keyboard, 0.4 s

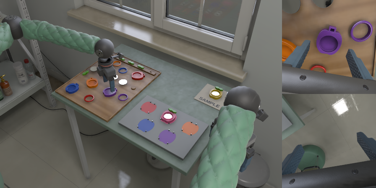R 241 726 528, 0 100 0, 57 0 -82, 110. L -180 931 1099, 0 100 0, 48 0 -88, 76. Camera 995, -2 67 74, 100 2 0

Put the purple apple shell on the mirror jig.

L> f8
